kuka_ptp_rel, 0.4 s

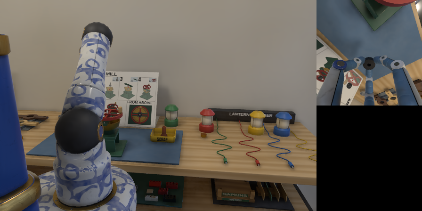R joints -24 46 27 67 -19 71 -85, 500 378 145, 0 1 -100, -71 70 0, 23, tips 0 -20 146, 17 10 146, -16 9 146. Torso joints 435. Base. Camera -398 -445 503, 85 45 -28, 47 -88 0

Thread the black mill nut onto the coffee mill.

PTP_REL {A1 12.17, A2 -13.39, A3 7.74, A4 15.16, A5 1.54, A6 -0.24, A7 -25.29}
GRIP(7.5)
SET_thumb({thumb_x 0.0, thumb_y 1.0, thumb_z 0.0})
SET_index({index_x -0.1, index_y -0.9, index_z 0.0})
SET_middle({middle_x 1.1, middle_y -0.1, middle_z 0.8})
